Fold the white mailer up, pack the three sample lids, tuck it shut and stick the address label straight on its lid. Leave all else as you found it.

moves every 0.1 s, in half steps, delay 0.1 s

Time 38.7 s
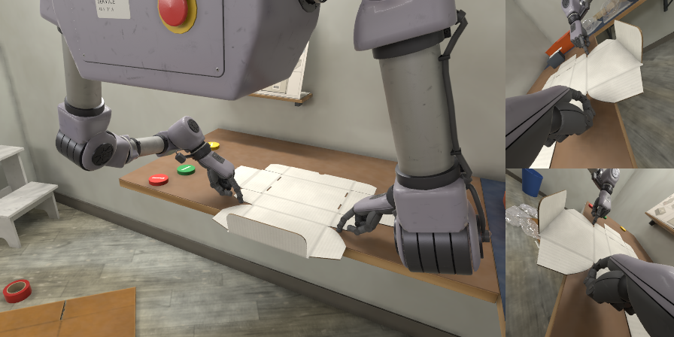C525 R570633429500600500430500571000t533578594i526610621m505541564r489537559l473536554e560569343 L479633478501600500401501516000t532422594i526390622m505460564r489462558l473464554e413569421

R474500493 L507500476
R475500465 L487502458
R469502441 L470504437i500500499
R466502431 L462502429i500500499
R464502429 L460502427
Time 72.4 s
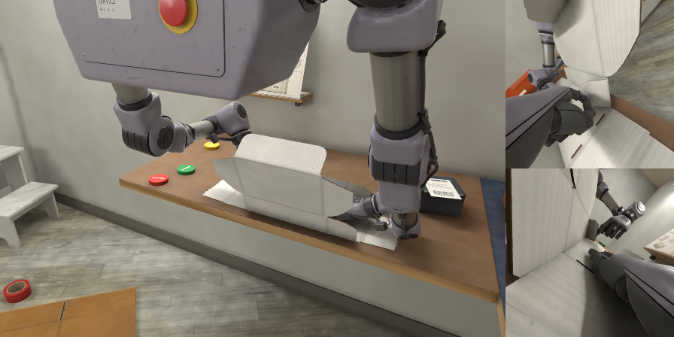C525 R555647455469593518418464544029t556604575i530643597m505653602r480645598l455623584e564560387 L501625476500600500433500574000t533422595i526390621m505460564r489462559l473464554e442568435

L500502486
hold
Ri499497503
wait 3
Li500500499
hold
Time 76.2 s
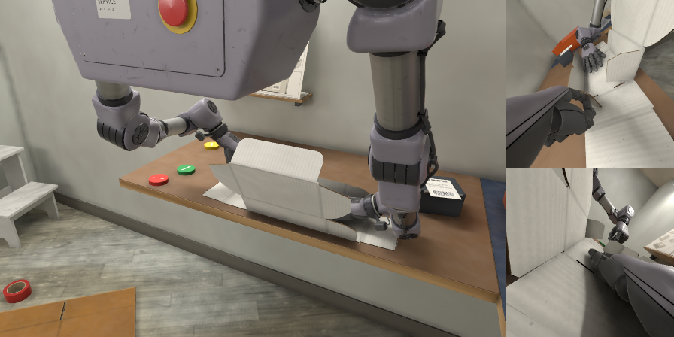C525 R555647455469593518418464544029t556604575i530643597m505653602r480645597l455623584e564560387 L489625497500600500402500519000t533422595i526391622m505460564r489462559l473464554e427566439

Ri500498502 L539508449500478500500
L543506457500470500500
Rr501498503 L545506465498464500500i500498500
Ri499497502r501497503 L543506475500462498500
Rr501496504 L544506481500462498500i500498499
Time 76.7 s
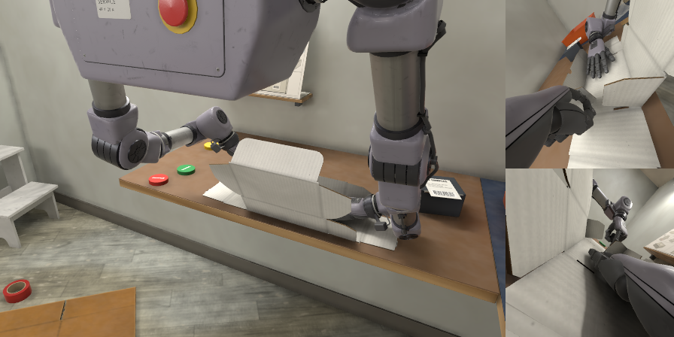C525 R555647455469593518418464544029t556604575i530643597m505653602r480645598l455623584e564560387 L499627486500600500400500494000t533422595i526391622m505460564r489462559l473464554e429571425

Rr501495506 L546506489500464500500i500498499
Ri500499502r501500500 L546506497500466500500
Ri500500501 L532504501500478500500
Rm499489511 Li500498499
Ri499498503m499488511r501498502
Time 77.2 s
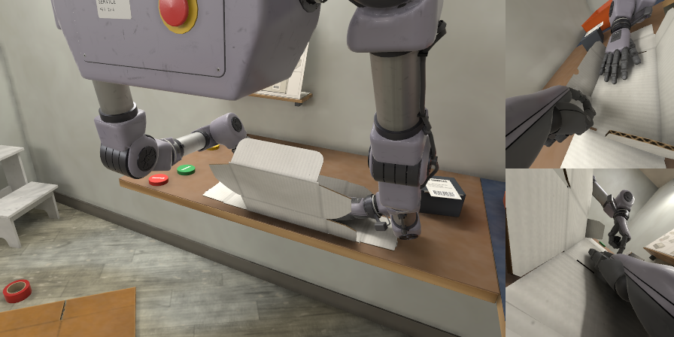C525 R555647455469593518418464544029t556604575i530643596m505653602r480645598l455623584e563560387 L509628485500600499405500469000t533422595i526390621m505460564r489462559l473464554e436573418

Rr501499501
Rm499488512
Rm499488512
Ri499498502m499488512 Li500499500
Rm499488512
Rm499488512
Rm499488512
Ri499497503
Rm499487512
Rm499487512
Rm499487512
Rm499488512 Li500501500
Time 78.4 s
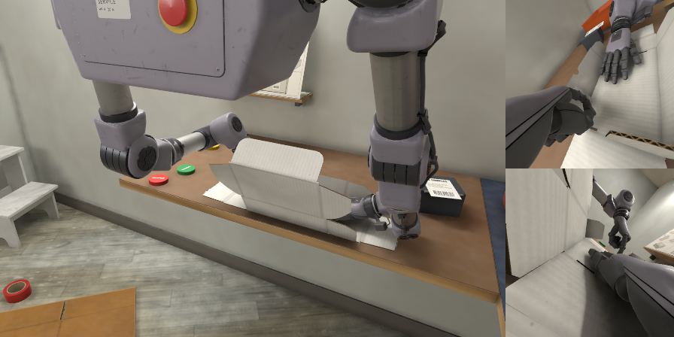C525 R555647455469593518418464544029t556604575i530643597m505653602r480645597l455623584e564560387 L509628485500600500405500469000t533422595i527389621m505460564r489462559l473464554e436573418

Ri499497503m499488512
Rm499488512
Ri499497504m499488512 Li500499500
Ri499496505m499487512 L496498498
Ri499497504m499487512 L484486496500510500500
Rm499487512 L468470499500522500500
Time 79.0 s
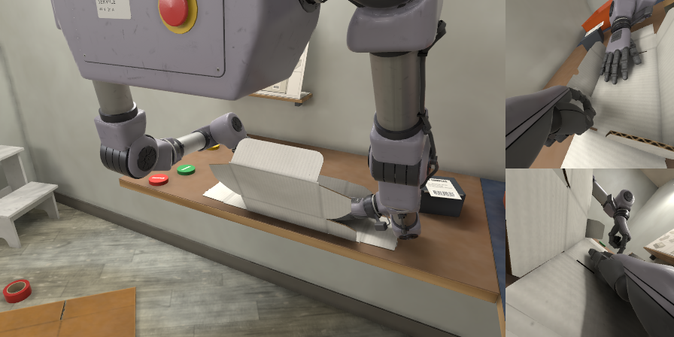C525 R555647455469593518418464544029t556604575i530643597m505654602r480645597l455623584e564560387 L509628485500600500405500469000t533422595i526390621m505460564r489462559l473464554e436573418

Rm499488511 L462456509500532500500
Rm499488511r501498501 L466444519500536500500
Rm499488511 L475430525500528500500
Rm499488512 L481426526500518500500
Ri499498503m499487512r501499501 L488450516
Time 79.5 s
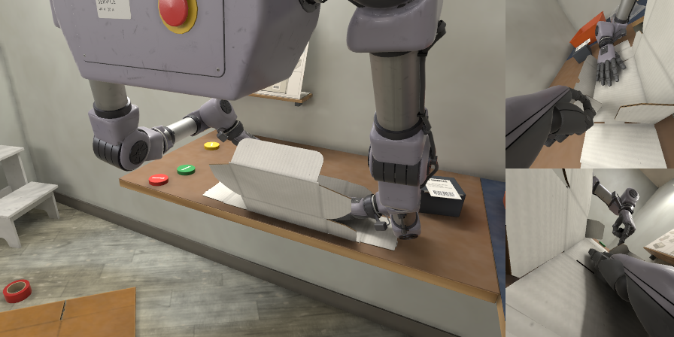C525 R555647455469593518418464544029t556604575i530643597m505653602r480644597l455623584e564560387 L501616488500600501400500493000t533422595i526390621m505460564r489462559l473464554e429571425

Rm499488512r501500500
Ri499498502m499488512
Rm499488512
Rm499488512r500501500
Rm499488512
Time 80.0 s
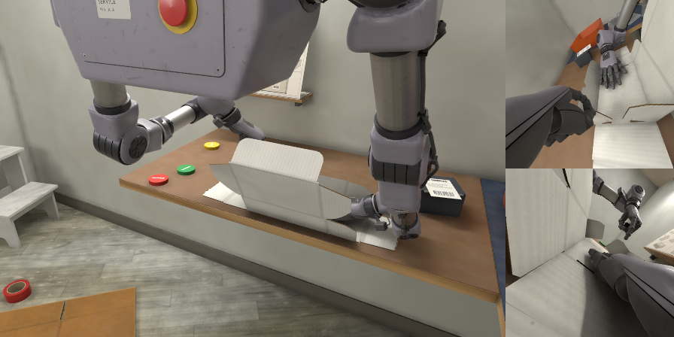C525 R555647455469593518418464544030t556604575i530643597m505654602r480644597l455623584e564560387 L500609490500600500400500496000t533422595i526389621m505460564r489462559l473464554e428570429

Ri499497503m499487512r501499502
R500510494i499497503m499487512r500499502 L500500498500504500500
R500492496m499487512r500499501 L504498498500516500500
R504474492m499488512 L508496496500530500500
R522464483m499489510 L512496496500540500500
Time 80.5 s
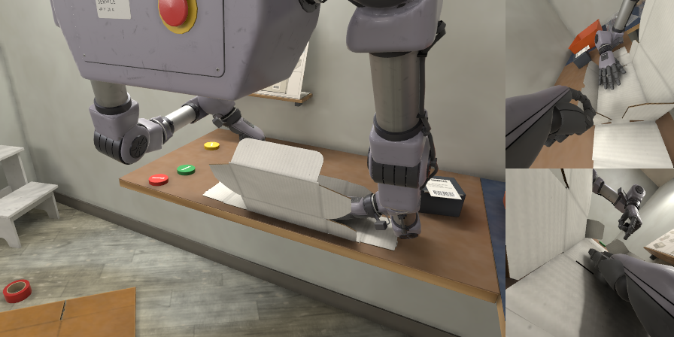C525 R555646455469594517418465544028t556604575i530642598m505651604r480645597l455623584e563561385 L500609490500600500400500500000t533422595i526389621m505460564r489462559l473464554e429570430

R543466475498500498500i500502498m499493506r500499500 L514496496500540500500i500501500
R567474466m500502498r500503496 L514496496498540500500
R583484456m500508493 L512496496498542502500
R589488452i500501499m500510491 L512498496500542502500
R589490454500498500500m500509491 L516500494500540500500
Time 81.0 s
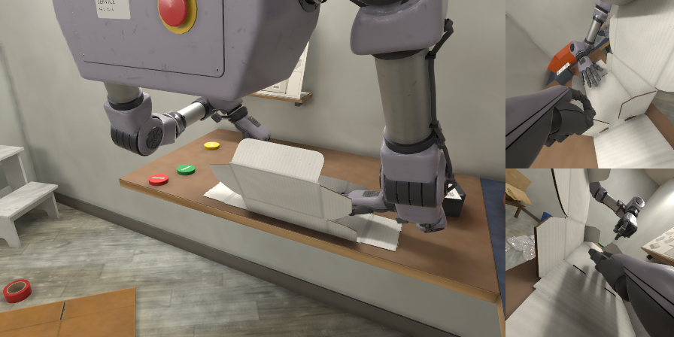C525 R565639449471594516417467545024t555604575i530642598m505643612r480641602l455623584e567564375 L503608489501600500405501532000t533422595i526390621m505460564r489462559l473464554e436567437

R587488454 L522504489500538500500
R585486452498498498500 L526508487500540502500
R581478450496500492500r500499500 L532514483500540502500
R581472450494500488500r500503496 L535520479502540502500
R579470450492500484500 L537522477502540502500
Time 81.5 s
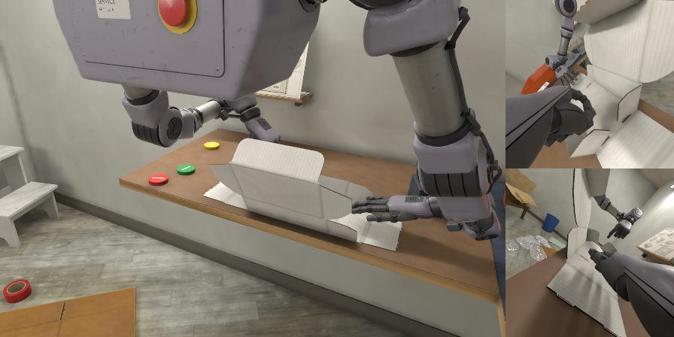C525 R589635435472595515416468544029t555604575i530643597m505653602r480641602l455623584e579558372 L509610486500600500425500566000t533422595i526390621m505460564r489462559l473464554e447564442

R571472454492500486500 L535520479500538502500
R545480471494500490500 L524512487500524500500
L508504496
R498500498
hold
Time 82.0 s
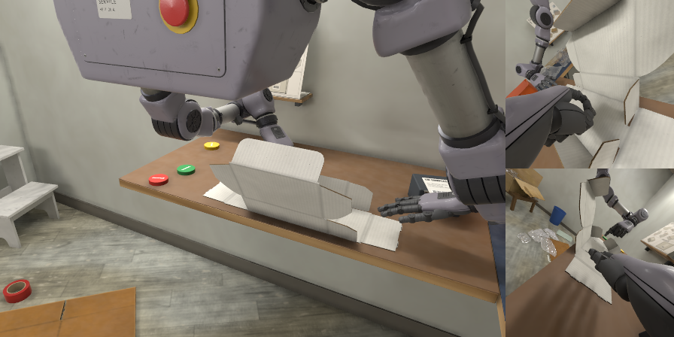C525 R604629426482598510413479545029t555604575i530643597m505653602r480642601l455623584e585556364 L516614481499600501444499583000t533422595i526390621m505460564r489462559l473464554e457561443

L500500500500500500500
hold
hold
R500502502
hold
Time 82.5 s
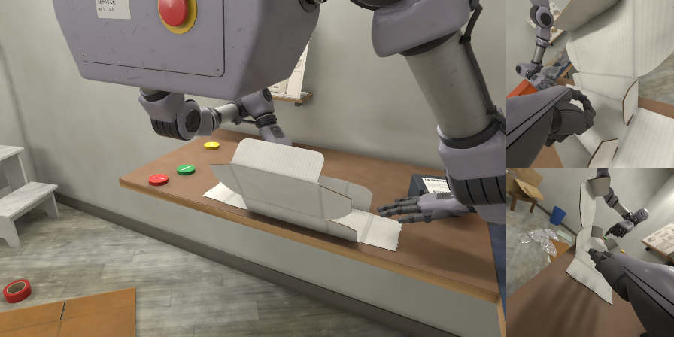C525 R603629426481598510413479546029t555604575i530643597m505653602r480642601l455623584e585556364 L515614482499600501444498583000t533422595i526390621m505460564r489462559l473464554e456561443

hold
R500500500
hold
Ri500499502m500499502l500501499
Rt501494507i499491509m500479516r501494505l500499500
Rt496488513i498484515m500422522r505448520l505477517
Rt488481517i497475519m500391485r509405497l514433516
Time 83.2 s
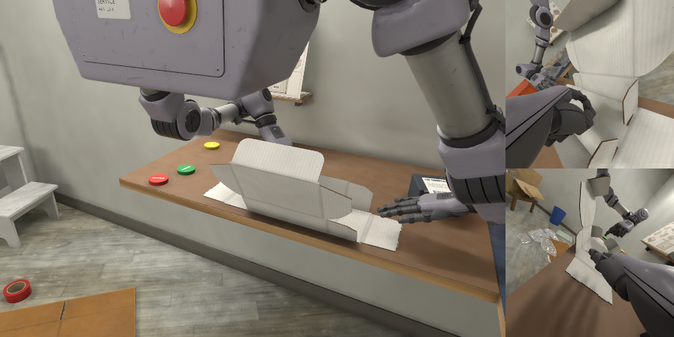C525 R604629426481598510413479546027t556603576i530641599m505650606r480640603l455623584e585556364 L515614482499600501444498583000t533422595i526390621m505460564r489462559l473464554e456561443

Rt479480513i498481513m500412448r507407455l517416482
Rt482485508i499488507m500460444r504446440l512437457
Rt490493503i499491504r500487460
Rt497496502i499493503
Rt498499499m500501495r500501494l500500494
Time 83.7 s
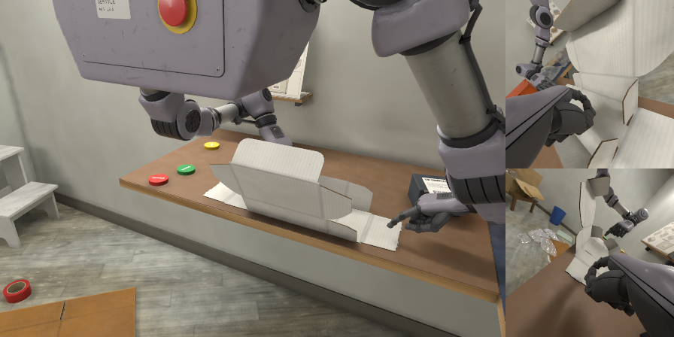C525 R604629426481598510413479546000t535580594i527615619m505539569r489536565l473535563e585556364 L515614482499600501444498583000t533422595i526390621m505460564r489462559l473464554e456561443

R492498490502506502500m500501496r500501495l500501495 L504516496
R473496477504518506500t499499501 L512548488
R457498459506526510500t500499501 L515570480
R449498453506528512500 L513572480
R449500451508526512500 L510556488
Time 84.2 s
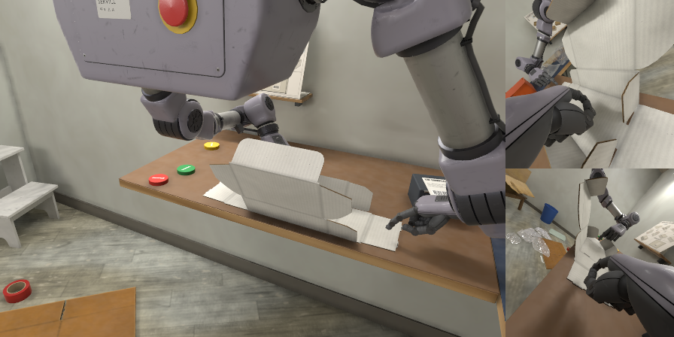C525 R600628424480597513418476552000t533578594i526610621m505540564r489537559l473536555e581560353 L517620480499600501444499583000t533422595i526390621m505460564r489462559l473464554e458561442

R447510443510524512500 L506542496
R446520429512520514500 L500534498
R450528425512514514500 L498532500
R445526449510512510500 L500524502
R434520498506508506500
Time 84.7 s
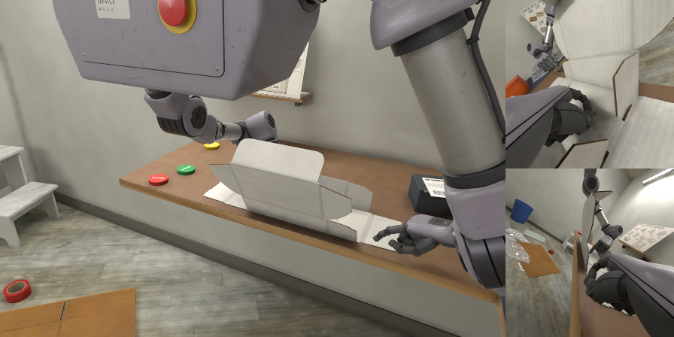C525 R585631407473593526434462565000t533578594i526610621m505540564r489537558l473536554e571562329 L519632478499600500444499583000t533422595i527388621m505460564r489462559l473464554e460559444

R435510532500502500500
R451498547496496498500
R481484546494488494500
R509472546492478490500
R525470545490470486500 Li499505502
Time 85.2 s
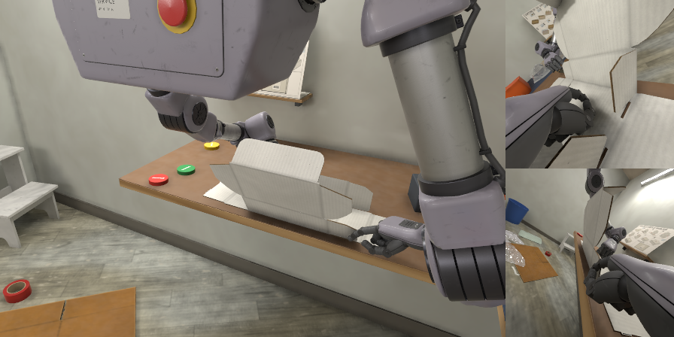C525 R572633413473592527434462565000t533578594i526610621m505540564r489537558l473536554e563566329 L518633479500600499444501583000t533422595i527387620m505460564r489462559l473464554e460558446

R529476545488468486500
R525482549488470486500i500500501 Li499506503
R523488557490472484500
R518494564492474484500 Li499507503
R508498568492476486500i500501500 Li499508503
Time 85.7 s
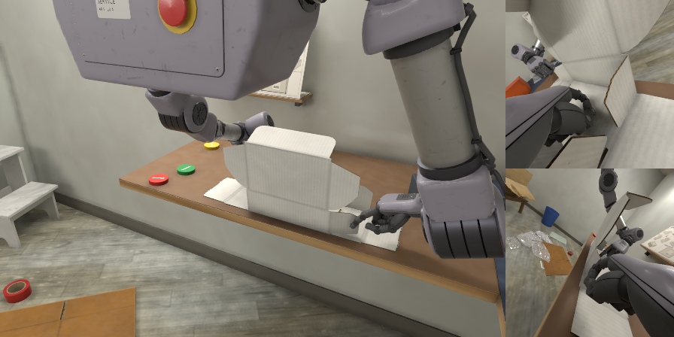C525 R578628426480597512415477548000t533578594i526610622m505540564r489537558l473536554e571566348 L519633479501600499444501583000t533422595i527387620m505460564r489462559l473464554e460558446

R494502566494476488500i500502499
R482504564494476486500 Li499508503
R471502557496480486500 Li499508503
R463498547496482486500 Li499509503
R457494533496484488500i500501499
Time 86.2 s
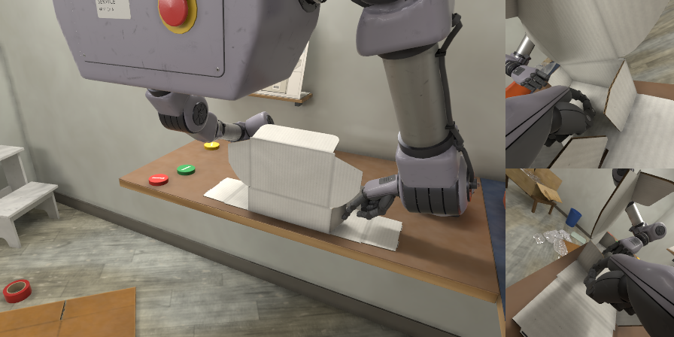C525 R578628441489599503406489531000t533578594i527611621m505540564r489537558l473536554e570563371 L519633478501600498444502583000t533422595i527388621m505460564r489462559l473464554e460558446

R451486521498484488500
R450484507498484490500i500500499 Li499509503
R448486495498486492500 Li499510503
R448494487498490496500
R447500479i500499500 Li499510504
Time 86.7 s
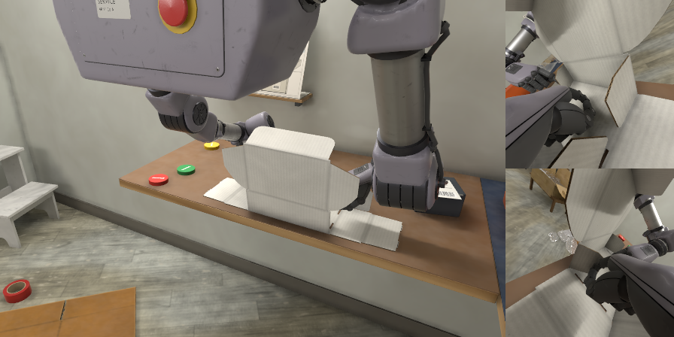C525 R565625447500600500401500516000t533578594i526609621m505540564r489537558l473536554e561566375 L519633478501600498444502583000t533422595i527388621m505460564r489462559l473464554e460558446

R459504479500498502500 Li499510504
Ri500499501 Li499511504
Li499510503
R502500498
Ri500502500 Li499510503
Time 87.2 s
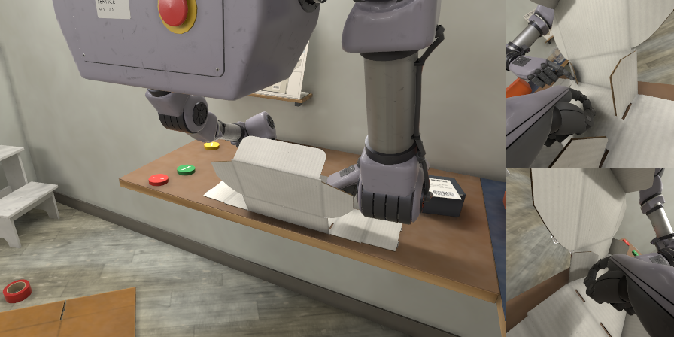C525 R557626444500600500401500514000t533578594i526608622m505540564r489537558l473536554e556569372 L519633478501600498444502583000t533422595i527389621m505460564r489462559l473464554e460558446

Ri500504499 Li499511503
hold
hold
Ri500503499 Li499511504
Li499512504
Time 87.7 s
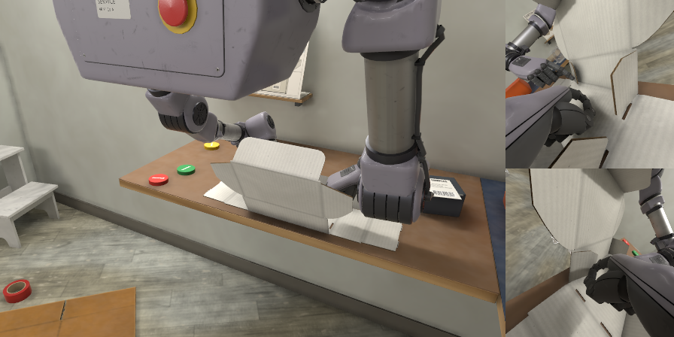C525 R557626444500600500401500514000t533578594i526610622m505540564r489537558l473536554e556569371 L519633478501600498444502583000t533422595i527389621m505460564r489462559l473464554e460558446

hold
Ri500502499
Ri500502499
hold
Ri500501499
Li499513504
R514500506i500499500
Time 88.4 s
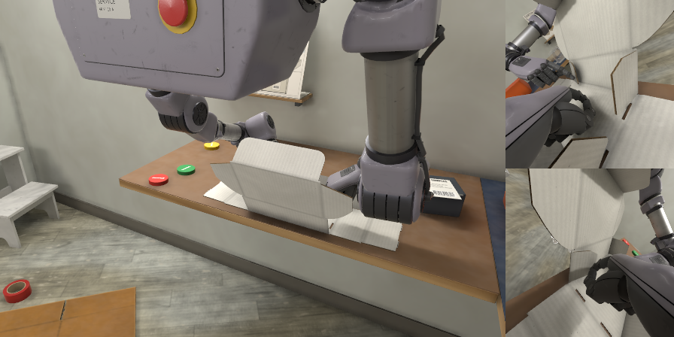C525 R557626444500600500401500514000t533578594i527612620m505540564r489537558l473536554e556569371 L519633478501600498444502583000t533422595i527389621m505460564r489462559l473464554e460558446

R542498517500504500500i500498500
R568498518500510502500i500498501
R580498508502516508500
R586490492502522510500
R590472482502524510500
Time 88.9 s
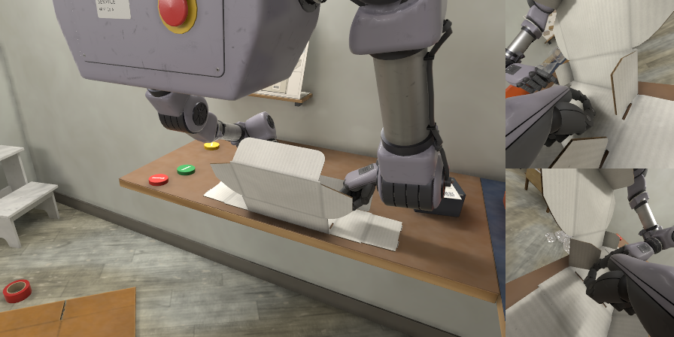C525 R571625447496600501403496522000t533578594i527611621m505540564r489537558l473536554e564565375 L519633478501600498444502583000t533422595i527389621m505460564r489462559l473464554e460558446

R590466484502528506500 Li499513504
R584478492502534500500
R578490500500540498500
R574498504498540496500
R568500516498540494500 Li499513504
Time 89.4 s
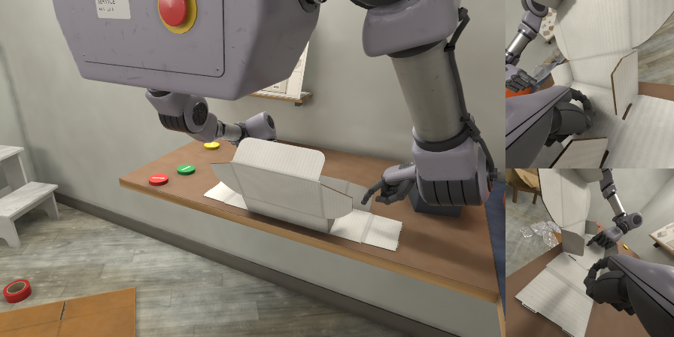C525 R592620445493600503413493549000t533578594i527611621m505540564r489537558l473536554e577560370 L519633478501600498444502583000t533422595i526390621m505460564r489462559l473464554e460558446

R559508537496538492500
R537514555496536492500
R510518564496528494500
R479522553496518496500
R457520533498508496500 Li499513503
